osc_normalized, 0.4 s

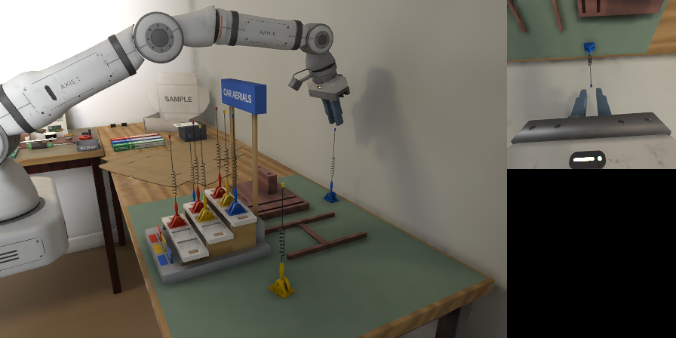R 854 -169 240, 37 -2 -93, 6 100 0, 17. Base. Camera 159 -866 431, 50 80 -33, 85 -53 -1

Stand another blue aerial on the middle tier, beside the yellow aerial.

[0.007, 0.002, -0.112, 0.000, 0.000, 0.000, 0.69, 0.000, 0.000, 0.000]
